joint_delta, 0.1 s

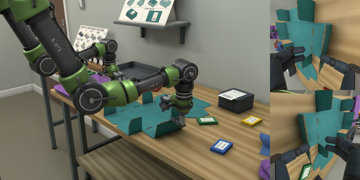R joints 9 16 84 1 -98 -99, 566 -205 77, 3 66 -75, -3 75 66, 35, tips 0 -20 124, 12 32 131, -12 32 131. L joints 7 15 86 1 -99 -96, 563 181 77, 3 -66 -75, 2 75 -66, 34, tips 0 19 123, 12 -32 131, -12 -32 131. Torso joints 676. Base. Camera -68 -1004 575, 48 80 -35, 85 -53 -4

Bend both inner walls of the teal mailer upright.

R468480517509523531508t500491506i500501500m500501500 L468481515509526534509t500509507i500499500m500499500 T499 B500500500
